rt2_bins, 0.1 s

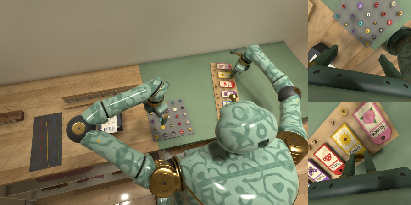R 653 -363 31, 11 12 -99, 75 -67 0, 23. L 400 201 184, 0 -1 -100, -86 -50 0, 110. Base. Camera 16 305 964, 49 -13 -86, -21 -98 2

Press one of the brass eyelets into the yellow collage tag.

0 128 129 129 128 128 128 189 128 128 128 128 128 128 0 128 128 128
